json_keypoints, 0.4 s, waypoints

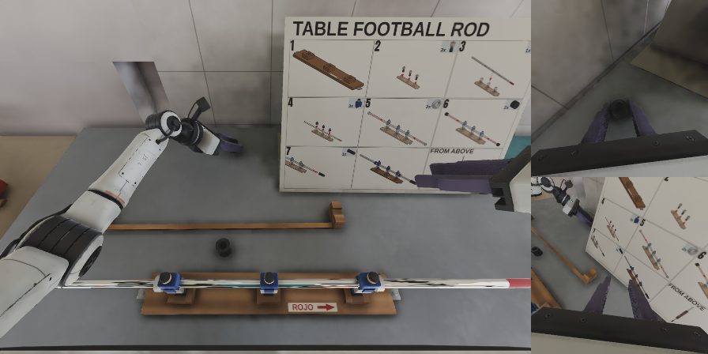R 433 -331 988, 58 40 -71, 57 -82 0, 42. L 693 104 822, 50 -50 -71, -71 -71 0, 43. Base. Head 0 52. Camera 145 0 1350, 62 0 -79, 0 -100 0
{"right": {"points": [363.7, -379.5, 1072.7, 415.5, -306.1, 987.5, 450.8, -356.6, 987.7]}, "left": {"points": [633.0, 163.8, 906.9, 670.5, 81.8, 821.7, 715.0, 126.2, 821.8]}, "base": [0.0, 0.0, 0.000], "head": [0.000, 0.907]}

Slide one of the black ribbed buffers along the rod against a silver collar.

{"left": {"points": [633.0, 164.3, 909.4, 677.6, 89.3, 824.3, 707.9, 119.7, 824.3]}, "head": [-0.002, 0.906]}
